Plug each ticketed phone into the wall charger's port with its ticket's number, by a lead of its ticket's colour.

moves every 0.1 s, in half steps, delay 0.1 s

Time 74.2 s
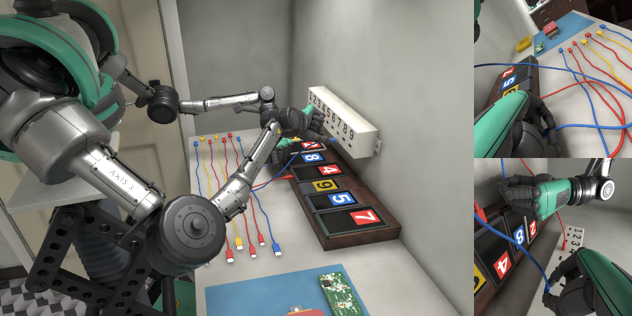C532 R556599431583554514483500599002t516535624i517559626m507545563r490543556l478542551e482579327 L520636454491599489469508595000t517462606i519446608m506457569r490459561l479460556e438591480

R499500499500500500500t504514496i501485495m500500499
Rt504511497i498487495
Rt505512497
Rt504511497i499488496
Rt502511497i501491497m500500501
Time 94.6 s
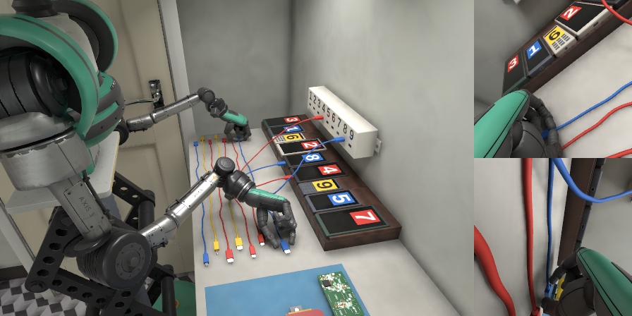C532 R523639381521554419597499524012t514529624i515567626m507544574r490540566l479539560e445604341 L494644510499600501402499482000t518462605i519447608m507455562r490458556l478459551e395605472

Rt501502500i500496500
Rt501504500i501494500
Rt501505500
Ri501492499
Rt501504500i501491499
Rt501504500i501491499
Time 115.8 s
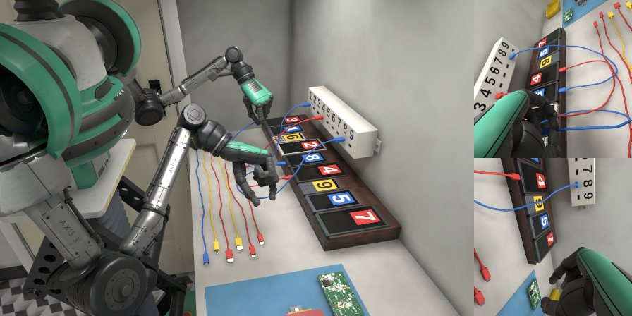C532 R512606381528577442590499543011t515529624i515566625m506543574r490540566l478539559e448603326 L511612485505599510440495580000t517462607i522448609m507455563r490457555l478458551e422594486

L471538593496530499500t501492496
L479546584492530503500t501493496
L494556568488528508500t501492496
L511562538485522513500t502490495i499509494
L523564510482516516500t502489494i499510493
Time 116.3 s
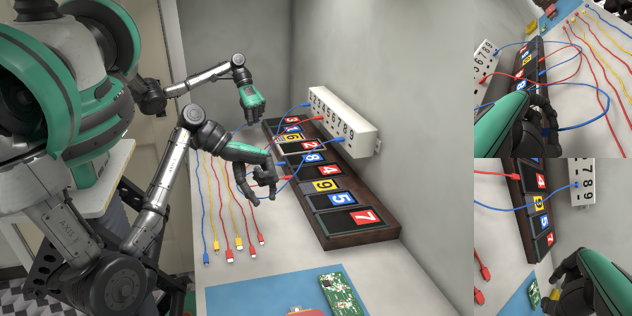C532 R512606381528577442590499543011t515529624i515566625m506543574r490540566l478539559e448603326 L506624506504600499463502593000t517462607i522448609m507455563r490457555l478458551e424588494

L527554492485512516500t502488492i500512491
L524540486488508513500t503486492i503513490
L514522491495504509500t503485491i503515489
Lt502487492i502513490
L499500499t502488493i502512491
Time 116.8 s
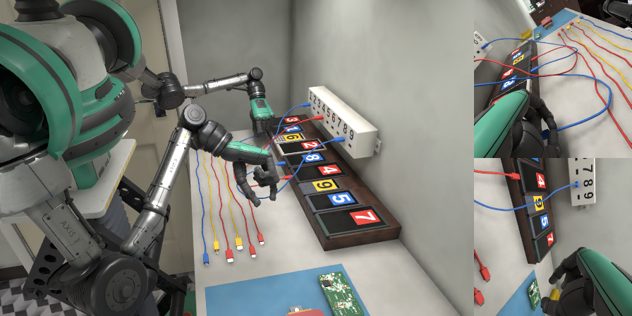C532 R512606381528577442590499543011t515529624i515566625m506543574r490540566l478539559e448603326 L511635504491599489470508595000t517461607i519448609m507455563r490457555l478458551e440584494

Lt501492496i501508495
L501498499t502493496
L510494501497500503500
L517490502496500507500
L513492504
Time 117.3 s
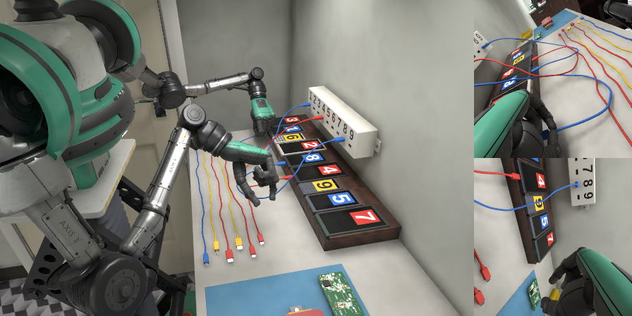C532 R512606381528577442590499543011t515529624i515566625m506543574r490540566l478539559e448603326 L512634504490599488469509595000t516462607i519448609m507455563r490457555l478458551e441584494

L506500505500500503500
L501508501
L501512496
L502508491
L503500494
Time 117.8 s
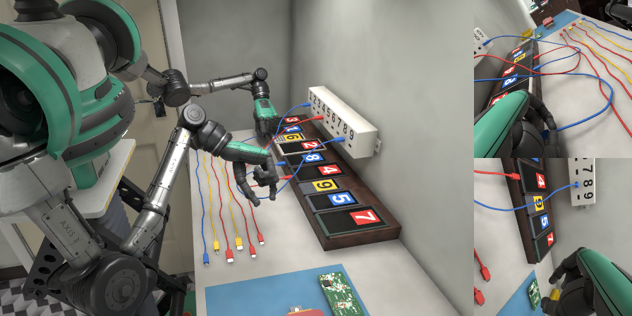C532 R512606381528577442590499543011t515529624i515566625m506543574r490540566l478539559e448603326 L514636504488598487469509595000t517462607i519448609m507455563r490457555l478458551e445582493

L501490499
L502486504
L502490507
L502498507t502491495i502509493
L503506503t502489494i502510492
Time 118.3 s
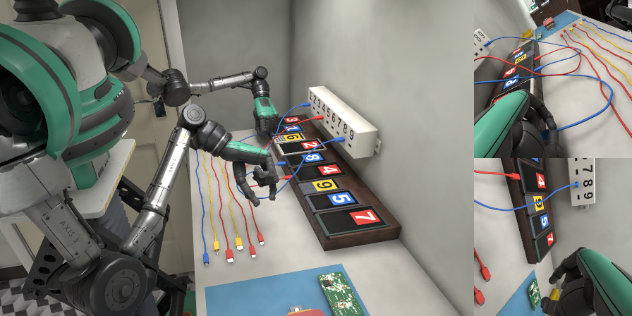C532 R512606381528577442590499543011t515529624i515566625m506543574r490540566l478539559e448603326 L514634505488598487469509595000t517462607i519448609m507455563r490457555l478458551e445582494

L506510497t502488493i502512491
L505508494t502487492i502513490
L505500494t502486492i502514490
L510496498t502485491i502514489
L514496502
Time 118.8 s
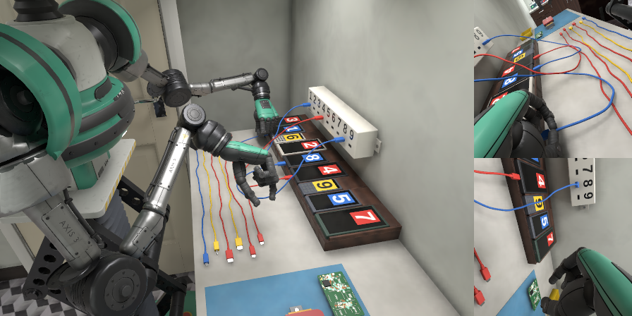C532 R512606381528577442590499543011t515529624i515566625m506543574r490540566l478539559e448603326 L514636504488598487469508595000t517462607i520448609m507455563r490457555l478458551e446582493

L520494505
L524494506
L527494509
L529494507
L529494507
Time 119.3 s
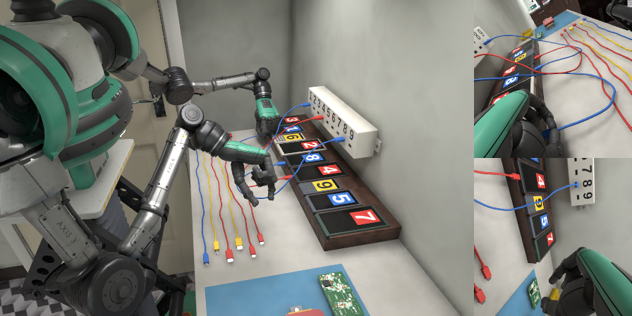C532 R511606380529577442590499543011t515529624i515566625m506543574r490540566l478539559e448603326 L515635504487598487470509595000t520462607i519448609m507455563r490457555l478458551e449580493

L526496507
L516498506
L504498504
L503498503
hold
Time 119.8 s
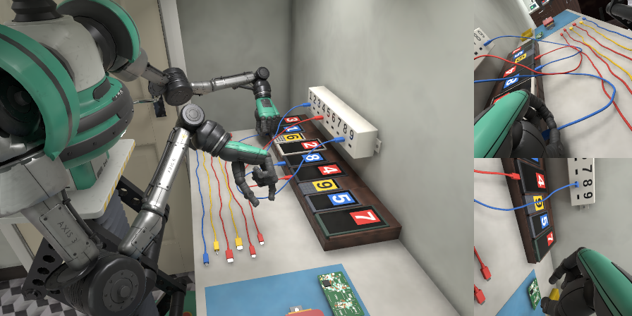C532 R512606380528577442590499543011t515529624i515566625m506543574r490540566l478539559e448603326 L515635504488598487470508595000t520462607i519448609m507455563r490457555l478458551e447581493

hold
L509498502
hold
hold
L514500505
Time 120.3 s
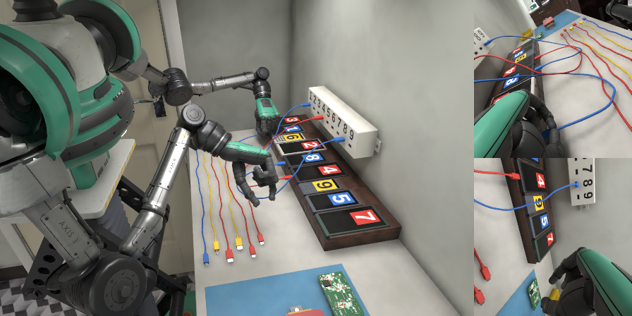C532 R512606380528577442590499543011t515529624i515566625m506543574r490540566l478539559e448603326 L515635504488598487470509595000t520462607i519447609m507455563r490457555l478458551e447581493

L517498508
L523498510
L527498512
L529498510
hold
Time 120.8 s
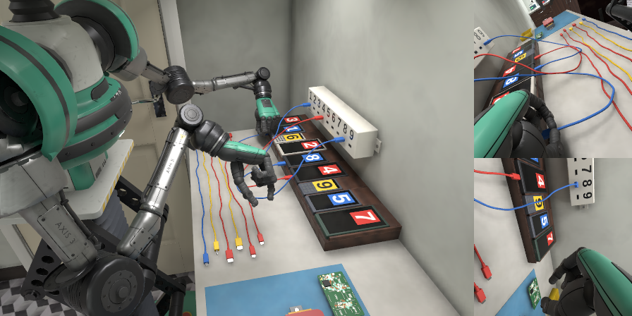C532 R511605380529577442590499543011t515529624i515566625m506543574r490540566l478539559e448603326 L515635505487598487470509595000t520462607i519447609m507455563r490457555l478458551e449580493

L528498505
L530498500
L530496500
L527496503
L509498505
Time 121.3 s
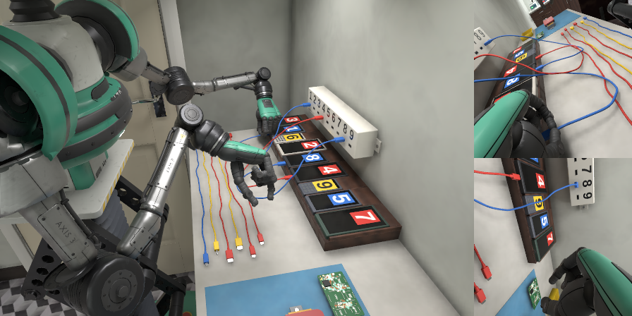C532 R511606380529576442590499543011t515529624i515566625m506543574r490540566l478539559e448603326 L516635504488598487470508595000t521461607i519448609m507455563r490457555l478458551e450580493

L497496506
L499498504
L500498503
hold
hold
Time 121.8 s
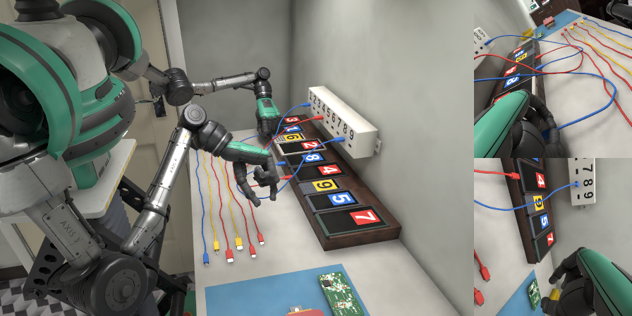C532 R512606380528577442590499543011t515529624i515566625m506543574r490540566l478539559e448603326 L516635504488598487470509595000t519461607i519447609m507455563r490457555l478458551e447581493

hold
Lt500490494i502509493m500501503r500501502l501500501
Lt499500499i500499497m500502507r500501504l501501503
Lt498506500i499492499m500501507r500502508l501502507
Lt498508500i499491499r500501505l500502505
Lt499508501i499491500m500500502
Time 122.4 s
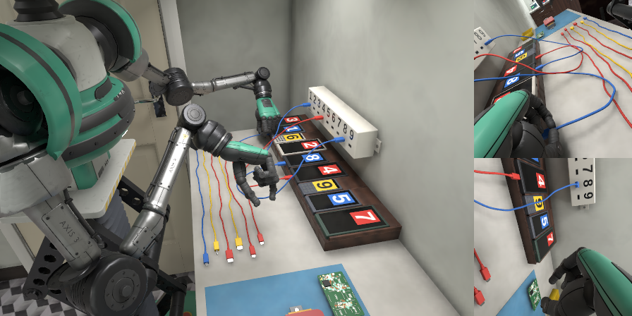C532 R512606381528577442590499543011t515529624i515566625m506543574r490540566l478539559e448603326 L515635505488598487469509595000t519462606i519444608m507457568r490459560l479460554e447581493

Lt500503500m500500502r500500502l500500502
Li500499500m499500504
Li500501500r500500502
Li500502500r500500502l501500501
L500496500m500500501
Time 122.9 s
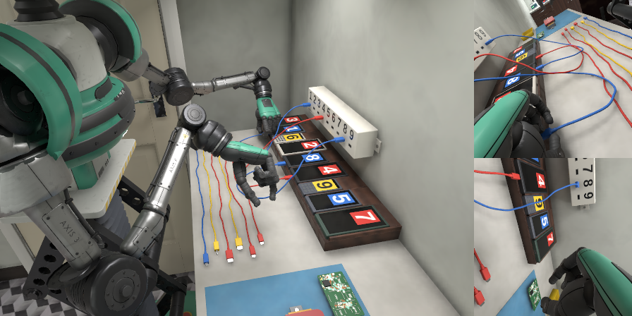C532 R512606381528577442590499543011t515529624i515566625m506543574r490540566l478539559e448603326 L516635505488598487469509595007t518468606i518437608m506457573r490459565l478461558e448581493

L500482497l500500501
L499464499
L494444497
L489432498e474490522
L487436496e470482529
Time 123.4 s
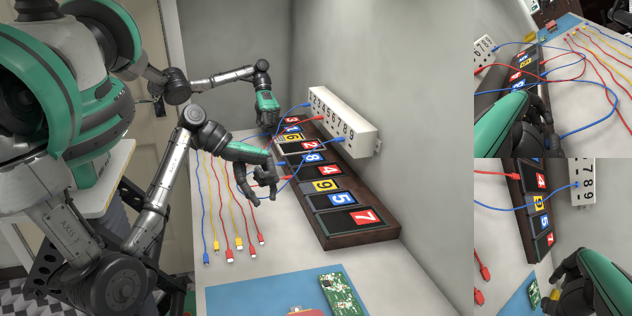C532 R512606381528577442590499543011t515529624i515566625m506543574r490540566l478539559e448603326 L515626504488599487469508595006t518468606i518437608m506457574r490459566l478461559e446581494

L489452498500502500500e477480528
L494474500
hold
hold
hold
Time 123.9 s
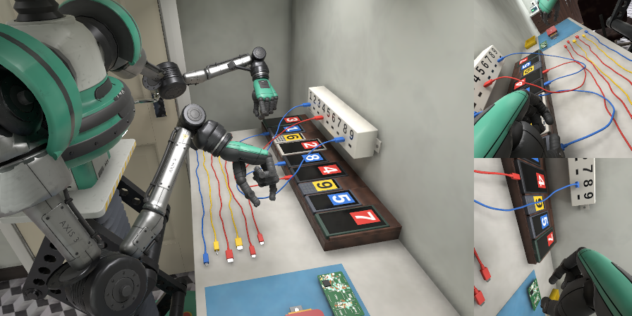C532 R512606381528577442590499543011t515529624i515566625m506543574r490540566l478539559e448603326 L513617504488599488470508595006t518468606i518437608m506457574r490459566l478461559e441578500

hold
Lt500503505i499496506
Lt500514514i497483515
Lt500528518i497467516
Lt500537512i499467509
Lt499530503i501476500
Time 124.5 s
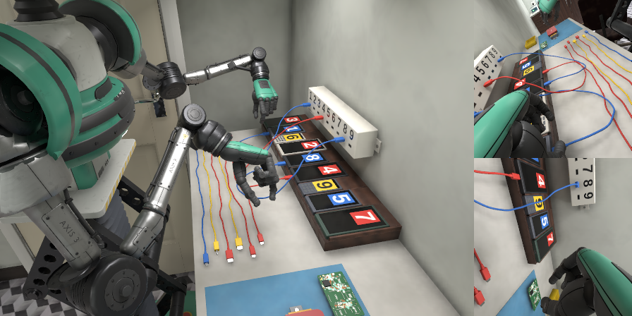C532 R512606381528577442590499543011t515529624i515566625m506543574r490540566l478539559e448603326 L513617504488599488470508595030t518482620i515419623m506457574r490459566l478461559e441578499

Lt498516498i501489498
Lt498506498
hold
hold
Rt500499500i500501500
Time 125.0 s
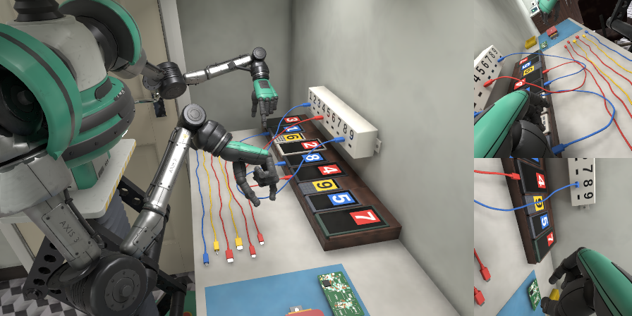C532 R512606381528577442590499543011t515529624i515566625m506543574r490540566l478539559e448603326 L513617504488599488470508595072t516512623i515394623m506457574r490459566l478461559e441578499

Rt500491502i499510502
Rt500478502i499524502
Rt500467500i500531500
Rt500469497i501528496
Rt500480496i501517496
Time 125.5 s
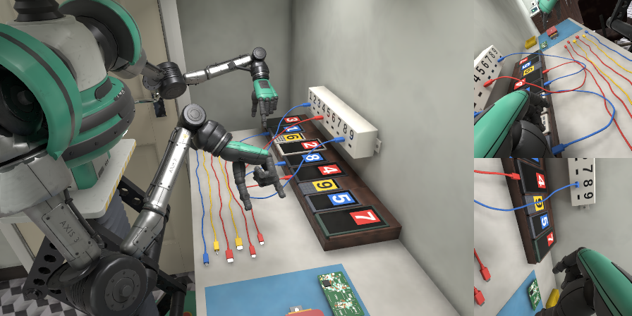C532 R512606381528577442590499543052t515502626i514594627m506544574r490540566l478539559e448603326 L513617504488599488470508595072t515512623i515394624m506457574r490459566l478461559e441578499

hold
hold
hold
hold
R499512501506504503500t500507502i500492502 L494500500506492497500t500492502i500508502
R497526503513508504500t500513502i500486502 L487502502512484492500t500487502i500514502
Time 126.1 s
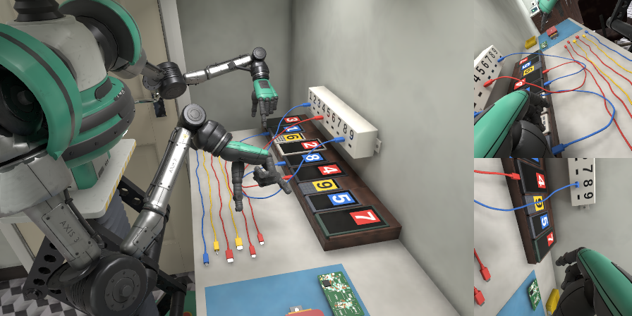C532 R512606381528577442590499543072t515488623i515606624m506544574r490540566l478539559e448603326 L513617504488599488470508595072t515512623i515394624m506457574r490459566l478461559e441578499

R496540504519514506500t501515500i500484497 L480504506517480491500t500484501i500517501
R495548506523516508500t500512496i500488493 L478504507521476489500t500488500i500512500
R496554507526518507500t500509491i500489486 L478504507524474489500t499490500i499511500
R497554506526518507500t501511484i501489486 L478506507524472489500t499489500i499513500
R496554504526518507500t501510486i501489490 L479506508522472488500t500487500i500512500
